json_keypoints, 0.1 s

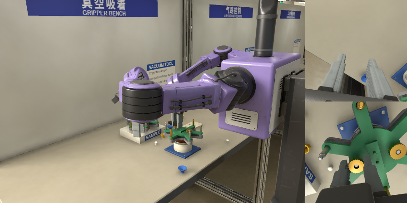R 422 9 127, 0 0 -100, -97 22 0, 27. L 389 302 197, -1 0 -100, 39 -92 0, 37. Base. Camera -254 926 585, 64 -71 -29, -75 -67 -3
{"right": {"points": [421.8, 9.9, 246.5, 444.4, 4.2, 126.5, 398.6, 14.7, 126.6]}, "left": {"points": [389.8, 301.9, 317.0, 400.3, 275.8, 196.9, 378.0, 328.1, 197.0]}, "base": [0.0, 0.0, 0.000]}

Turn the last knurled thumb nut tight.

{"right": {"points": [422.2, 9.7, 246.5, 435.1, -6.0, 126.5, 408.3, 25.1, 126.5]}, "left": {"points": [389.9, 302.0, 317.0, 400.4, 275.9, 196.9, 378.1, 328.2, 197.0]}, "base": [0.1, 0.0, 0.000]}
